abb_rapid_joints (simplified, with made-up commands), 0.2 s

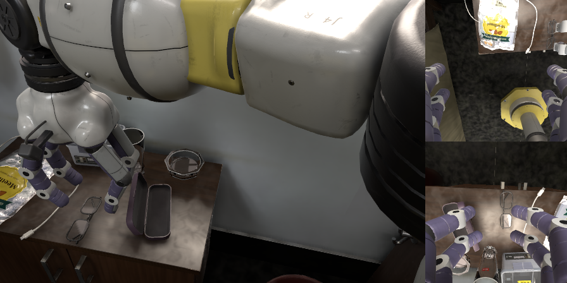R joints 120 17 -107 80 -70 84 153, 813 -91 111, -1 -1 -100, 8 100 -1, 72, tips 29 -54 234, 29 43 234, -29 43 234, -29 -43 234. L joints 125 29 -94 86 -70 99 -44, 768 194 278, 0 0 -100, -21 -98 0, 202, tips 29 117 235, 29 -117 235, -29 -117 235, -29 117 235. Torso joints 185. Camera 409 -320 575, 78 -1 -62, 4 -100 7
T_ROB_R: MoveAbsJ [119.8,16.9,-106.8,79.8,-70.3,83.5,153.3], v10, fine, tool0;
T_ROB_R: g_MoveTo 71.7;
T_ROB_R: Set_thumb [29.5,-53.9,234.4];
T_ROB_R: Set_index [29.5,43.4,234.5];
T_ROB_R: Set_middle [-29.5,43.4,234.5];
T_ROB_R: Set_ring [-29.5,-43.2,234.4];
T_ROB_L: MoveAbsJ [125.0,28.8,-94.2,86.4,-69.7,98.7,-43.6], v10, fine, tool0;
T_ROB_L: g_MoveTo 201.7;
T_ROB_L: Set_thumb [29.5,116.8,234.6];
T_ROB_L: Set_index [29.5,-116.7,234.6];
T_ROB_L: Set_middle [-29.5,-116.6,234.6];
T_ROB_L: Set_ring [-29.5,116.8,234.5];
Set_torso [185.4];

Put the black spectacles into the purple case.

T_ROB_R: MoveAbsJ [118.0,15.1,-107.1,79.3,-71.7,81.0,154.1], v200, fine, tool0;
T_ROB_R: g_MoveTo 58.9;
T_ROB_R: Set_thumb [29.5,-41.9,234.4];
T_ROB_R: Set_index [29.5,40.9,234.5];
T_ROB_R: Set_middle [-29.5,40.9,234.5];
T_ROB_R: Set_ring [-29.5,-40.8,234.5];
T_ROB_L: MoveAbsJ [125.0,28.9,-94.1,86.5,-69.7,98.5,-43.5], v10, fine, tool0;
